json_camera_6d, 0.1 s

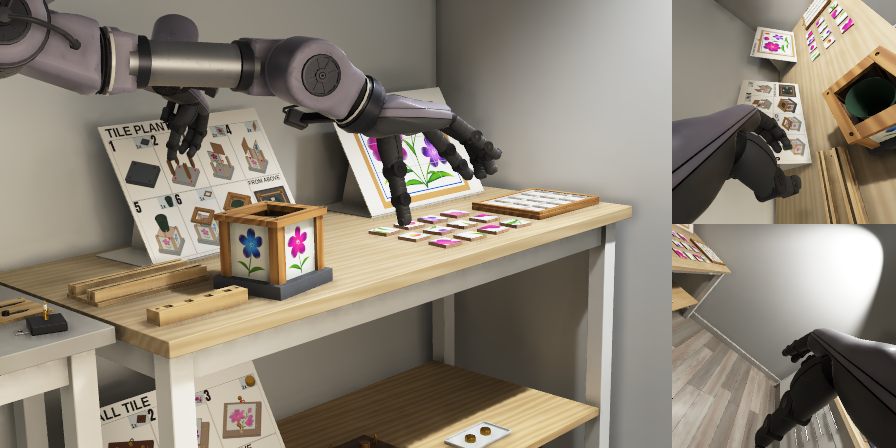R 120 -37 1216, 42 88 22, 73 -47 50, 96, tips 15 -12 123, 26 105 124, 5 106 125, -16 106 122, -40 102 103. L -269 -127 1808, -31 90 31, -32 21 -92, 42, tips 15 -18 124, 23 -75 126, 5 -75 125, -11 -40 66, -27 -37 59. Base. Camera 494, -3 -98 -21
{"right": {"position": [0.120, -0.037, 1.216], "rotation": [-0.545, 0.052, 0.837, 0.726, -0.469, 0.502], "gripper": 0.096, "thumb": [0.015, -0.012, 0.123], "index": [0.026, 0.105, 0.124], "middle": [0.005, 0.106, 0.125], "ring": [-0.016, 0.106, 0.122], "little": [-0.040, 0.102, 0.103]}, "left": {"position": [-0.269, -0.127, 1.808], "rotation": [0.895, 0.382, -0.229, -0.324, 0.206, -0.923], "gripper": 0.042, "thumb": [0.015, -0.018, 0.124], "index": [0.023, -0.075, 0.126], "middle": [0.005, -0.075, 0.125], "ring": [-0.011, -0.040, 0.066], "little": [-0.027, -0.037, 0.059]}, "base": [0.000, 0.000, 0.000]}

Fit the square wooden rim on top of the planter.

{"right": {"position": [0.120, -0.037, 1.215], "rotation": [-0.545, 0.052, 0.837, 0.726, -0.469, 0.502], "gripper": 0.096, "thumb": [0.015, -0.012, 0.123], "index": [0.026, 0.105, 0.124], "middle": [0.005, 0.106, 0.125], "ring": [-0.016, 0.106, 0.122], "little": [-0.040, 0.102, 0.103]}, "left": {"position": [-0.273, -0.129, 1.809], "rotation": [0.888, 0.421, -0.183, -0.291, 0.207, -0.934], "gripper": 0.043, "thumb": [0.015, -0.018, 0.124], "index": [0.023, -0.076, 0.126], "middle": [0.005, -0.075, 0.125], "ring": [-0.011, -0.040, 0.065], "little": [-0.027, -0.037, 0.059]}, "base": [0.000, 0.000, 0.000]}
